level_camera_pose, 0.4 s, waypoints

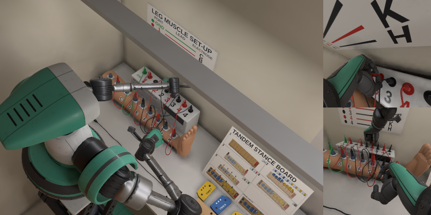R 17 1466 882, -26 86 45, 75 -11 65, 11, tips 17 28 106, 17 66 107, 6 44 74, -10 40 66, -21 39 59. L 139 1454 1134, -2 100 1, -1 1 -100, 1, tips 18 -34 107, 18 -55 110, 7 -45 63, -10 -43 56, -22 -42 51. Base. Camera 2420, 5 81 58, 100 -6 0
R504866471474586545575489565011t500500500i500500500m500500500r500500500l500500500 L535864534498600501499501400001t500500500i500500500m500500500r500500500l500500500 B500500500

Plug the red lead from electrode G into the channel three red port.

R505866471474586545575489565011t500499500l501500499 L535867534498600501500501400000t503476483i507526478m500500501r500501500l501500500
